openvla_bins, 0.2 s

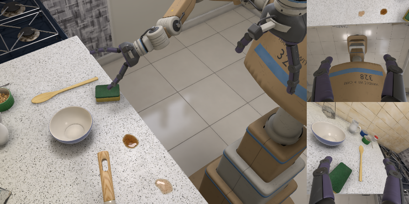R -190 -122 1052, -88 46 13, -45 -89 9, 126, tips 0 -75 146, 0 74 147. L 241 -77 621, -1 62 79, -56 -65 51, 126, tips 0 75 146, 0 -74 147. Camera 1805, 1 -62 -79

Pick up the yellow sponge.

142 141 143 81 171 147 255 128 128 128 128 128 128 128 128 128 128 128 128 255 128 128 128 128 128 128
